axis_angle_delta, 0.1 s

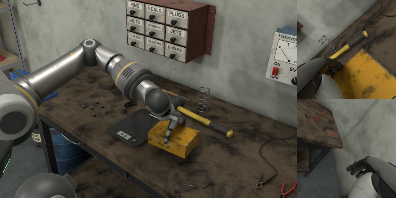R 535 -291 252, 0 0 -100, 100 0 0, 81, tips 13 -10 103, 18 89 104, 3 90 105, -11 90 102, -24 88 86. L 693 280 86, 0 0 -100, -60 -80 0, 81, tips 12 20 98, 18 -98 99, 4 -98 101, -10 -98 98, -24 -89 85. Camera 551 -567 728, 5 86 -51, 100 -6 0

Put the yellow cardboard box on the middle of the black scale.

right position: 0.0 0.0 0.0
left position: -2.7 3.6 0.0; rotation: -0.01 -0.20 -0.98 2.6; thumb: -0.2 -1.6 0.5; index: 0.0 1.1 0.4; middle: 0.0 0.7 0.2; ring: 0.1 0.4 0.2; little: 0.0 -0.1 -0.1
